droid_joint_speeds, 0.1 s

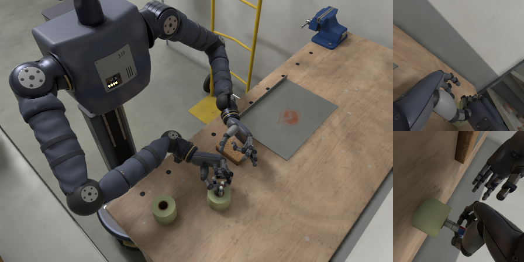R joints 60 16 -101 106 -22 -81 15, 547 23 95, 88 -41 -24, 41 91 -3, 3, tips 18 33 106, 19 57 108, 6 45 63, -10 42 56, -22 42 51. L joints 2 51 -33 118 -23 -9 152, 497 127 127, 32 -94 -14, -94 -33 0, 37, tips 19 -7 125, 21 -85 125, 6 -34 78, -14 -121 116, -31 -112 97. Torso joints 766. Camera 823 -350 933, -46 44 -77, 71 70 -2

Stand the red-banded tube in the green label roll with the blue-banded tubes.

[0.02, 0.00, 0.02, 0.03, 0.02, -0.01, -0.03, 0.84, -0.006, -0.057, 0.003, -0.010, 0.076, -0.001, 0.000, -0.005, 0.030, 0.001, -0.006, 0.031, 0.000, -0.016, 0.017, 0.00, 0.00, 0.00, 0.00, 0.00, 0.00, 0.00, 0.62, 0.000, 0.000, 0.000, 0.000, 0.000, 0.000, 0.000, 0.000, 0.000, 0.000, 0.000, 0.000, 0.000, 0.000, 0.000, 0.000]
